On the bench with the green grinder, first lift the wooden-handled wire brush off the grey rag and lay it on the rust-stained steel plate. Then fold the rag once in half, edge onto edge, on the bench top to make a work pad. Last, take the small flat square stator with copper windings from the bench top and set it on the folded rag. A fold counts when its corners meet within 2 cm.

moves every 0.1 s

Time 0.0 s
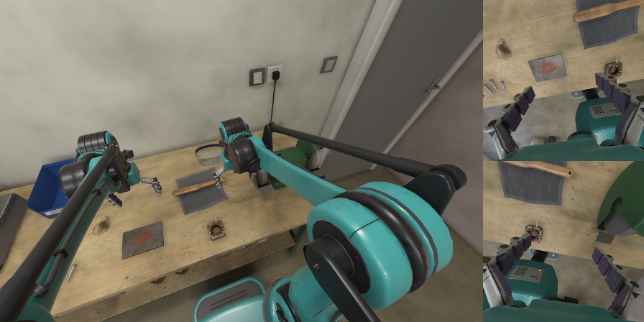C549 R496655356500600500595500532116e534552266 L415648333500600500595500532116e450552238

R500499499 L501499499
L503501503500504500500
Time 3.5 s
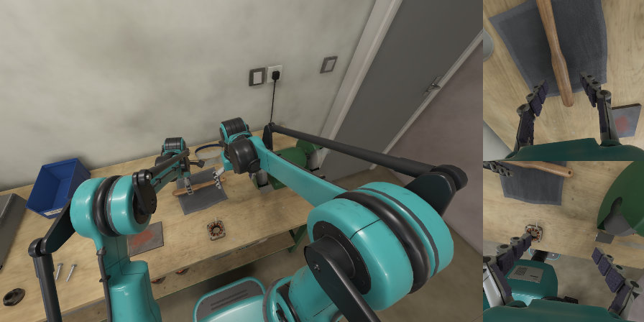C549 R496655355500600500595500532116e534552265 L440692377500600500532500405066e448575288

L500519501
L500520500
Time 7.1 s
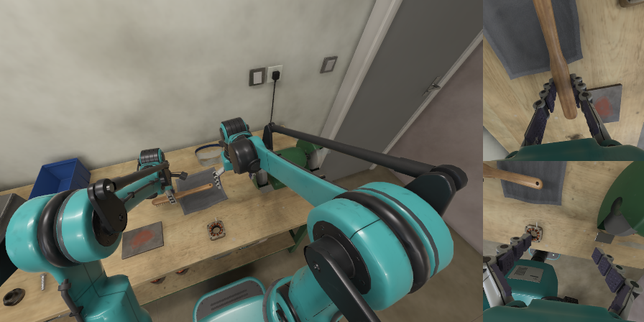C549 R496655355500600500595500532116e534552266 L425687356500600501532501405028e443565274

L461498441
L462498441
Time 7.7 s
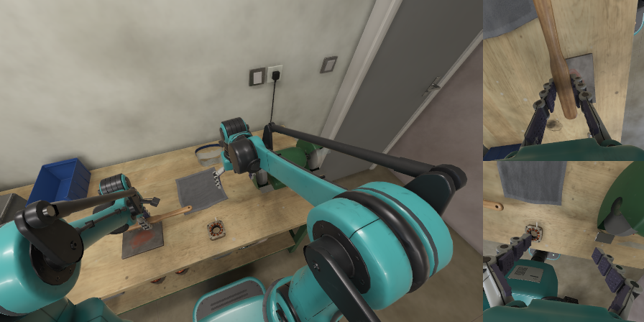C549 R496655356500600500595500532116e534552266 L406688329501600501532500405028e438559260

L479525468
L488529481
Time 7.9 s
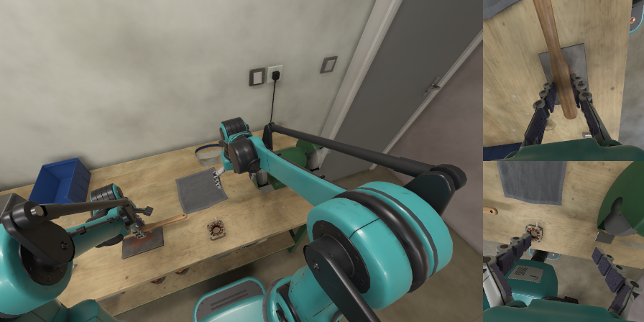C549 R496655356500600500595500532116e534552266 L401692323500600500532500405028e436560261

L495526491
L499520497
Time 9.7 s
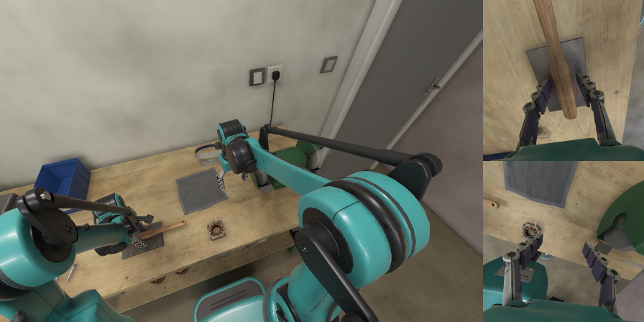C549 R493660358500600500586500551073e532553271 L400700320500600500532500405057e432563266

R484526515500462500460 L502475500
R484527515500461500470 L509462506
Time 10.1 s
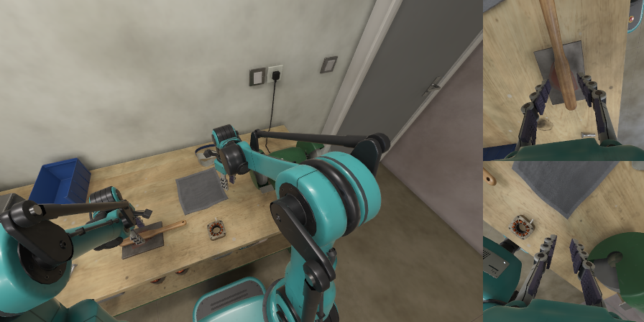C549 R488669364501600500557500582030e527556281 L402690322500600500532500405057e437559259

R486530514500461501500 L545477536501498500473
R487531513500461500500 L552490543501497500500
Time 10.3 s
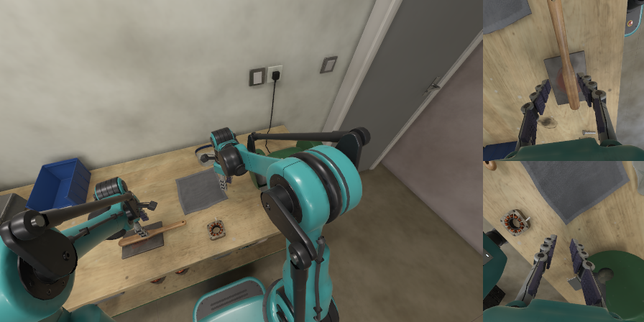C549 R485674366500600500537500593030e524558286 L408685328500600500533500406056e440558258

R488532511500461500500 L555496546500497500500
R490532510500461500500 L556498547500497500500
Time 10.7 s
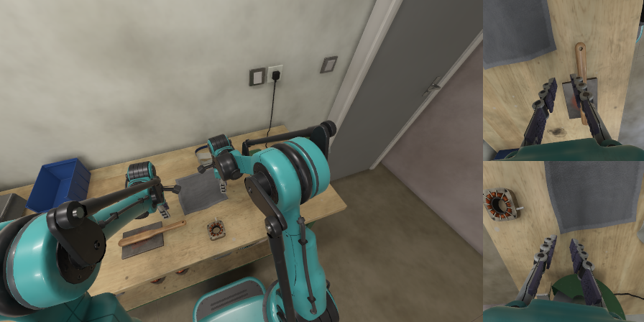C549 R482685370500600500494500600030e519563295 L426685342499600499536500407030e445560264

R495532504501466500500 L544524536501497499500
R496532503501475500500 L531535525
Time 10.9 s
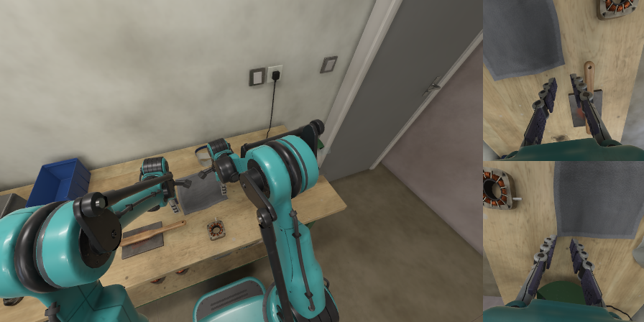C549 R481690371500600500474500597030e516565299 L434688349500600500538500407030e447562270

R498532501500484500500 L518540514
R499527500 L508535505
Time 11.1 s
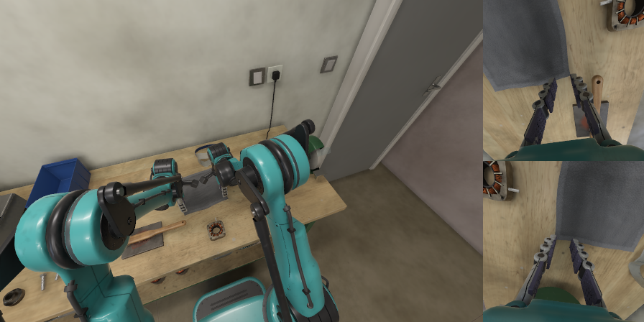C549 R480695371500600500465500594030e515568302 L437693351500600500539500408030e447566276

R500521499 L502527501
R500512499 L501515499
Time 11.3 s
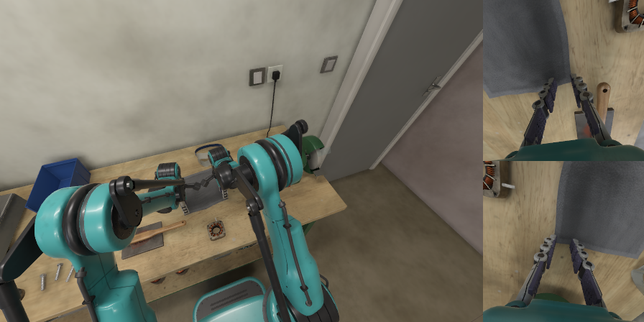C549 R480700371500600500461500592030e513570305 L438700352500600500539500408030e447569280

hold
hold
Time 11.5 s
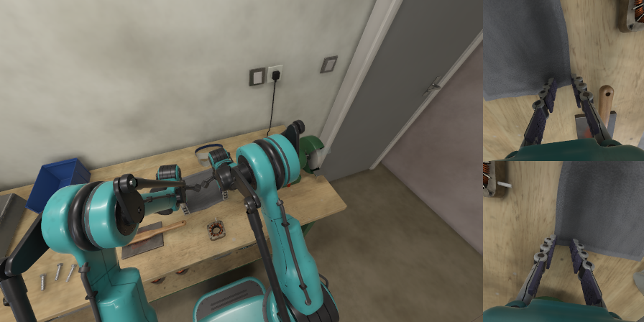C549 R480702371500600500461500592030e513571306 L438702352500600500539500408030e447570281

hold
L500499499
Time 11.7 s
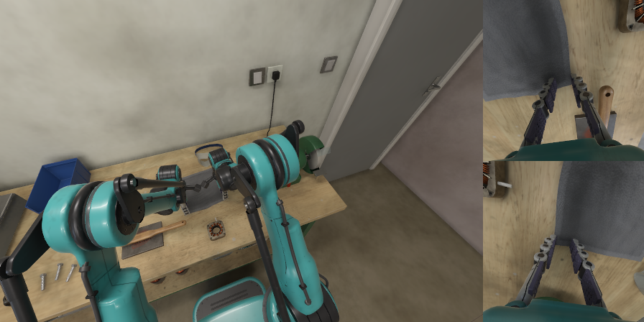C549 R480702371500600500461500592030e513571306 L438702352500600500539500408030e447570281

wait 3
R500497498
hold
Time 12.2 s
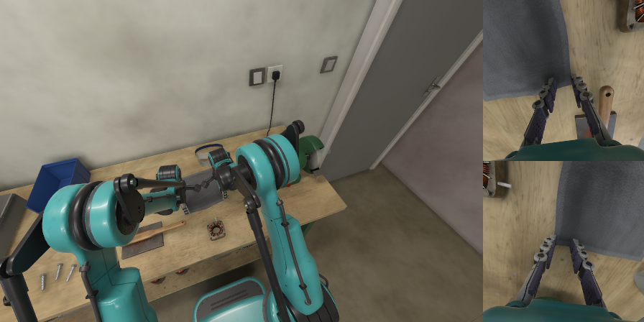C549 R480702371500600500461500592030e513571306 L438702352500600500539500408030e447570281

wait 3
L500499499
R501500498 L500500500
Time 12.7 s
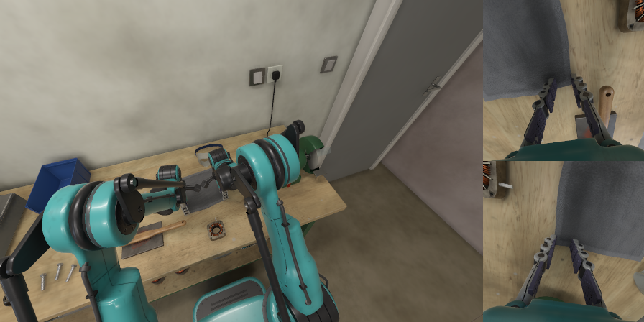C549 R480702371500600500461500592030e513571306 L438702352500600500539500408030e447570281

R501501497 L500501500
R501503496 L501502500
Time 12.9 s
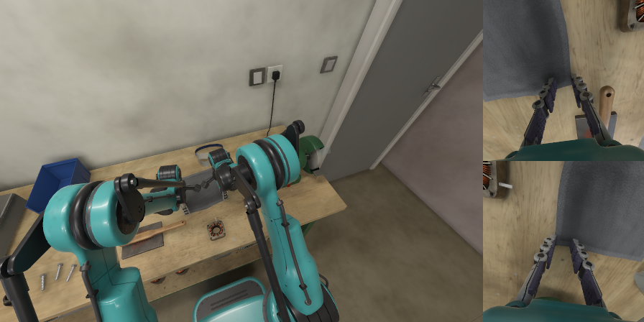C549 R480702371500600500461500592030e513571306 L438702352500600500539500408030e447570282

R500504497 L501504500
R500505498 L501505499
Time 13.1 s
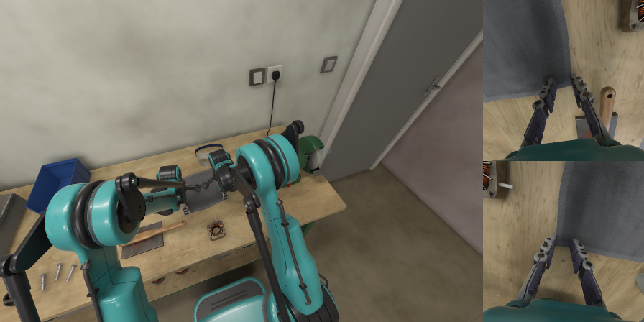C549 R480703370500600500461500592030e513571306 L438703352500600500539500408030e447570282

R500506499 L500506499
R500506499 L500506499
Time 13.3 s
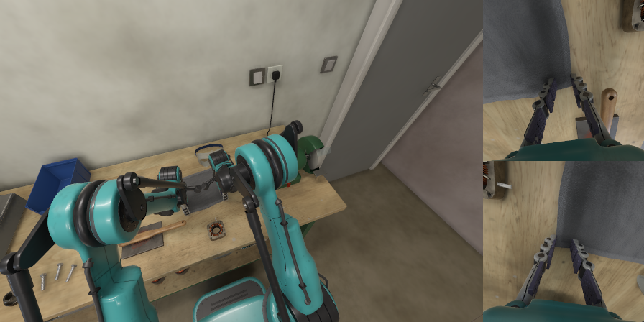C549 R480704370500600500461500592030e512572307 L438704352500600500539500408030e447571283

R500506499 L500506499
R500497499 L500498499
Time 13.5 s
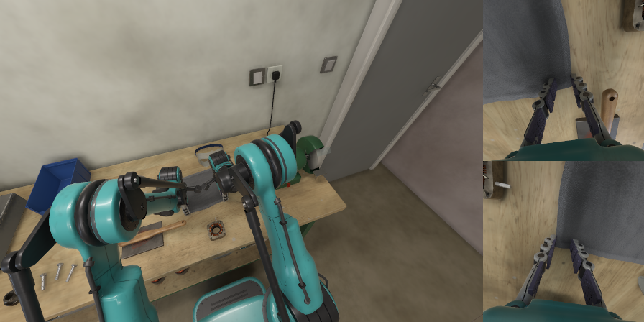C549 R480705371500600500461500592030e512572308 L438705353500600500539500408030e446571284

hold
hold
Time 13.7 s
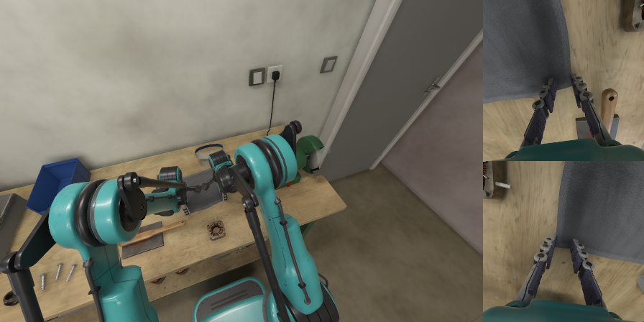C549 R480704370500600500461500592030e512572307 L438704353500600500539500408030e447571283

hold
hold
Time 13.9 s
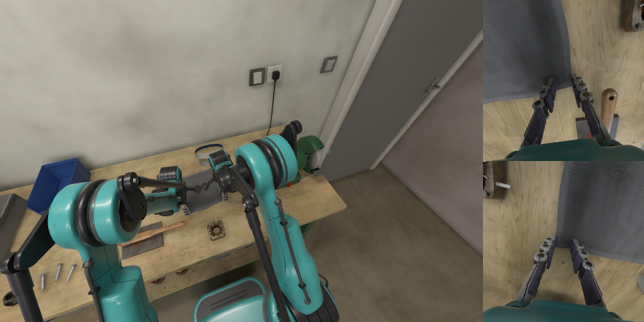C549 R480704370500600500461500592030e512572307 L438704353500600500539500408030e447571283

hold
R500500499 L500501499
R501501499500500501490 L500502499500500500490
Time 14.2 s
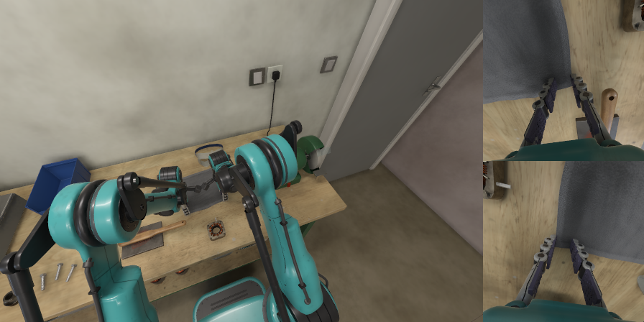C549 R480704370500600500461500592030e512572307 L438704353500600500539500408030e447571283

R501502498500500501490 L500502499500500500490
R501501498500500500490 L501502498500500500490
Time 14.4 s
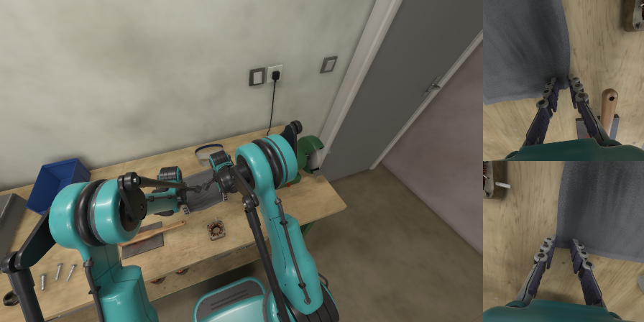C549 R480704370500600500461500592024e512572307 L438705353500600500539500408019e447571283

L501501498500500500494
R501501498500500500490 L501502498500500500490
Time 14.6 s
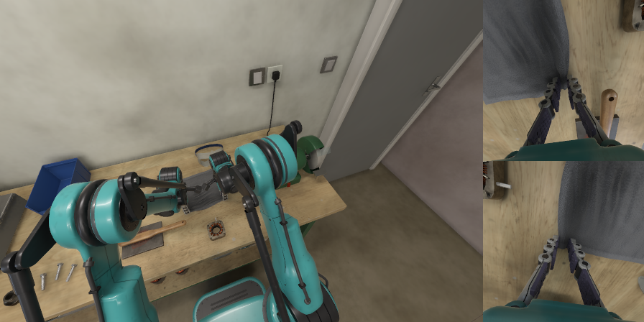C549 R480705370500600500461500592020e512572307 L438705352500600500539500408011e447571284

L501501498
R501501497500500500490 L501501498500500500495
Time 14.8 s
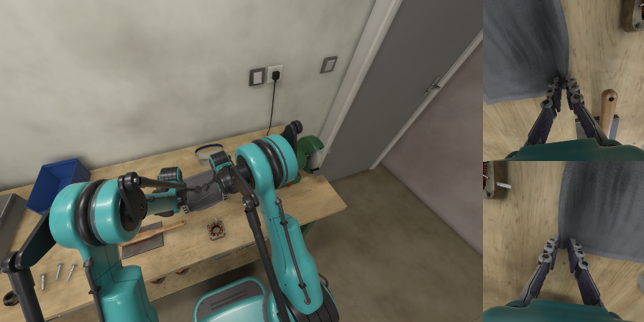C549 R480705370499600500461500592014e512572307 L438705352500600500539500408006e447571284

R501501497 L501501497
R501500497500500500495
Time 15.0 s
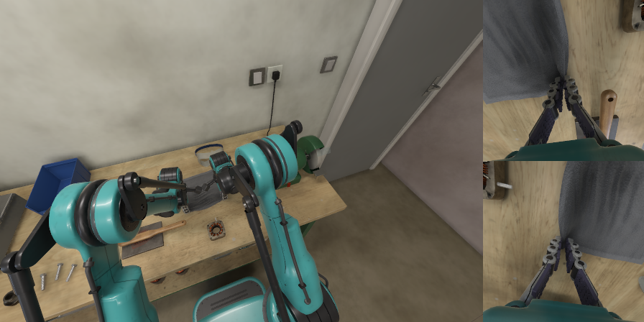C549 R480705370500600500461500592009e512572307 L438705352500600501539500408004e447571283

R501500498500500500495
R501500498500500500495 L501501498
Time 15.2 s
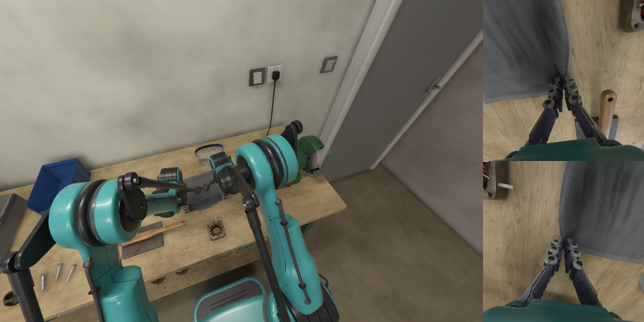C549 R480705369500600500461500592005e512572307 L439705352500600501539500408004e447571283

hold
hold
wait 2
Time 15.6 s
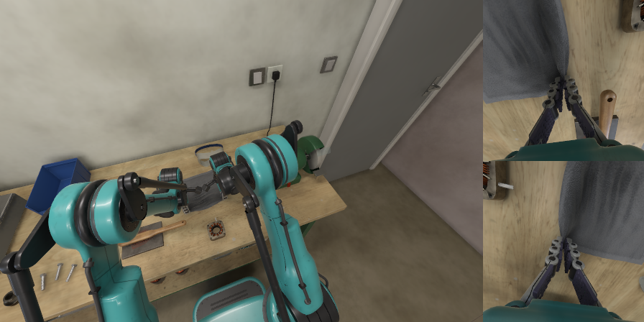C549 R481705369500600500461500592003e512572307 L439705352500600501539501408004e447571283

R500500499500500500490
hold
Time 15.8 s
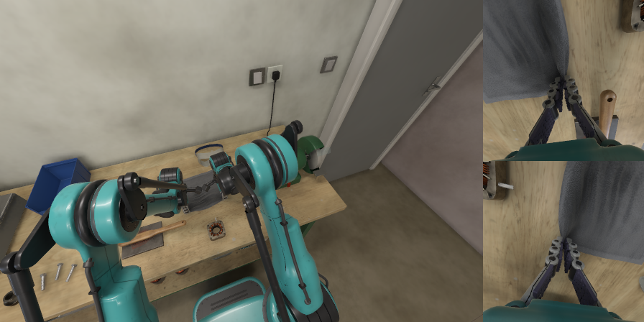C549 R481705369500600500461500592003e512572307 L439705352500600501539501408004e447571283

hold
R500492501 L500493500
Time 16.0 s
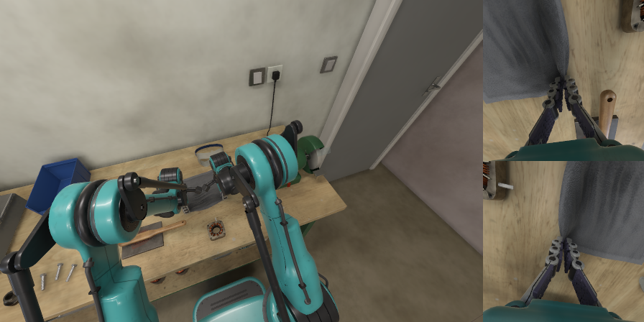C549 R480705369500600500461500592003e512572307 L439705352500600501539501408004e447571283

R499484503 L499485502
R497472507 L497473506
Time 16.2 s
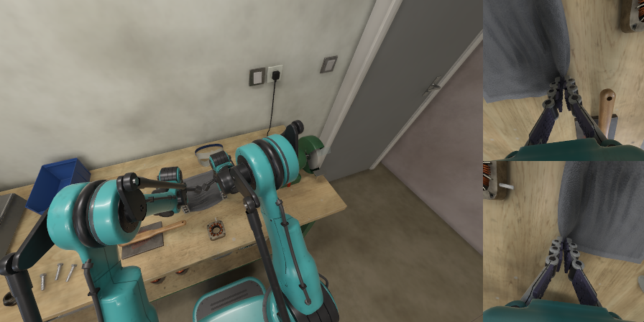C549 R480703369500600500461500592003e513571306 L439703352500600500539500408004e447570282

R495463512 L495464511
R491461521 L491461520
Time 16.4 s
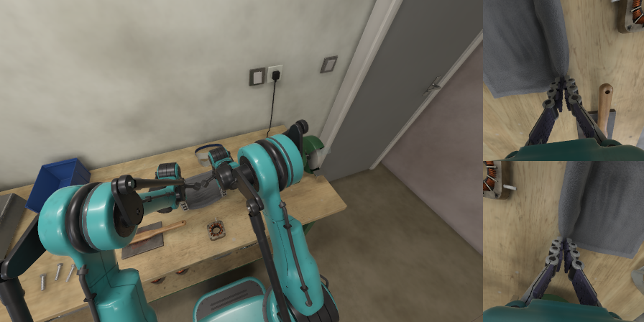C549 R480698371500600500461500592003e514569304 L438698353500600500539500408004e447568279

R487465531 L487464530
R482475540 L482474540
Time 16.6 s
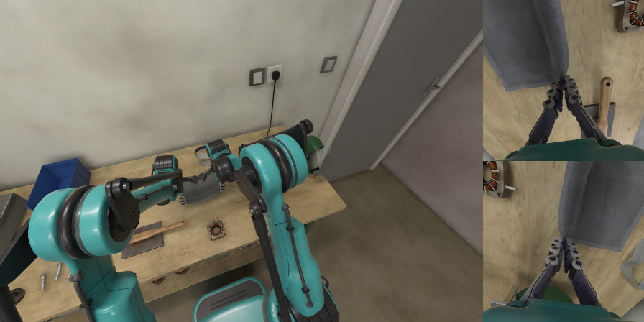C549 R478692376500600500461500592003e515568303 L436692358500600500539500408004e447567278

R480485546 L479485546
R479495548 L478496548
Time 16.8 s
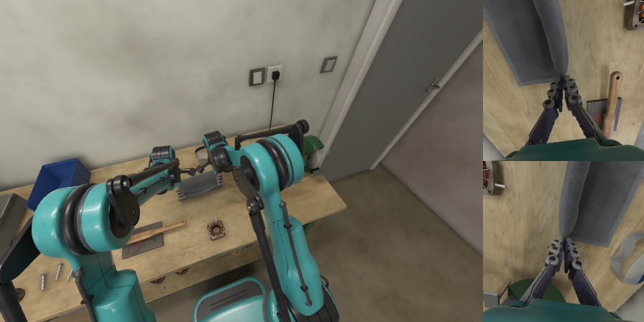C549 R475689383500600499461500592003e513570306 L433689365500600500539500408004e445569281

R479504548 L479504547
R481512543 L482512542
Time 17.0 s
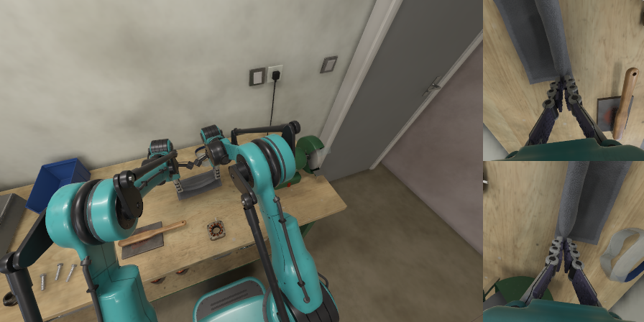C549 R472689391500600499461501592003e512574310 L430689373501600500539499408004e444573285

R484519537 L484518536
R488522528 L488522527
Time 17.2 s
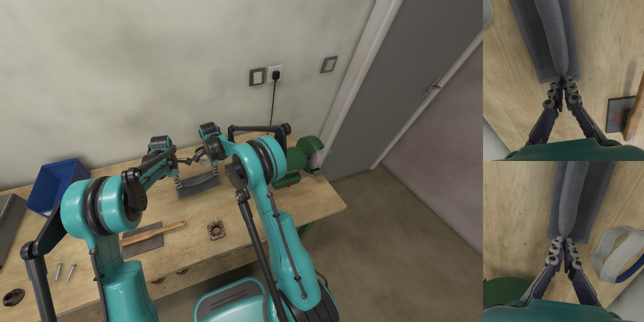C549 R469692397500600499461500592003e509580315 L427692379500600500539500408004e443578290

R491523520 L491522520
R494520512 L494519512
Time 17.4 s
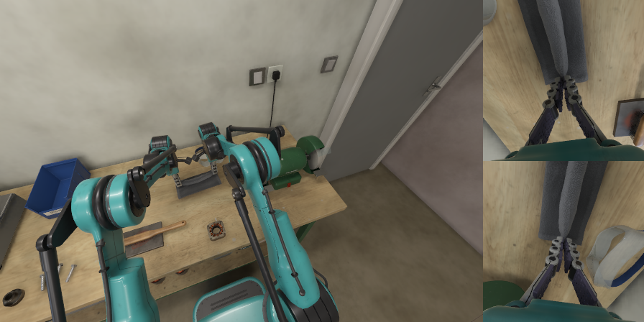C549 R467696401500600500461500592003e508584318 L425696383500600500539500408004e442582293

R496515507 L496515507
R498509504 L498509504
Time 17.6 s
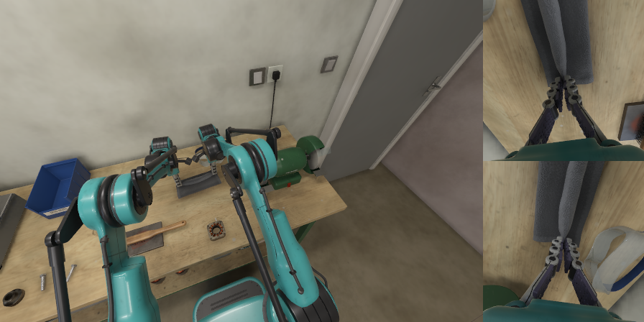C549 R466699403500600500461500592003e507587320 L425699385500600500539500408004e441585295

hold
hold
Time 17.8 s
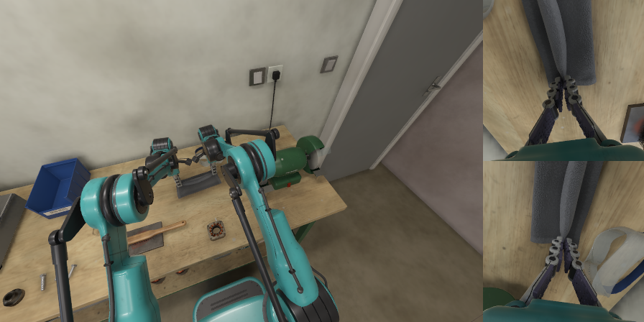C549 R466701404500600500461500592003e507588321 L424701386500600500539500408004e441586296

hold
hold
R500498499500500500523 L501498499500500500522
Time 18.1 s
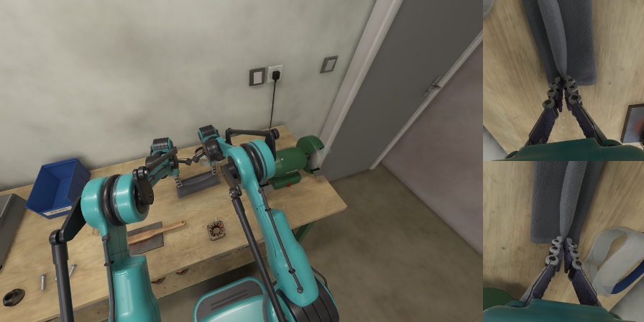C549 R466701404500600500461500592003e507588321 L424701386500600500539500408004e441586297

hold
hold
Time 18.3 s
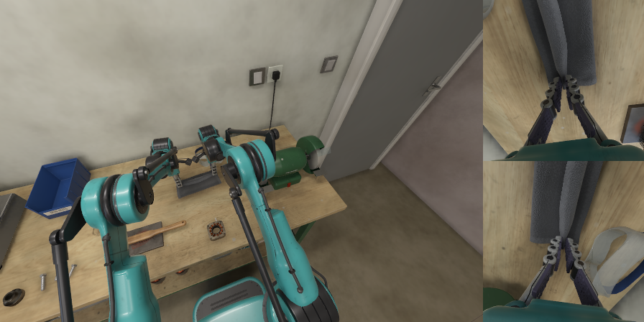C549 R466701404500600500461500592016e507588321 L424701386500600500539500408016e441586297

hold
hold
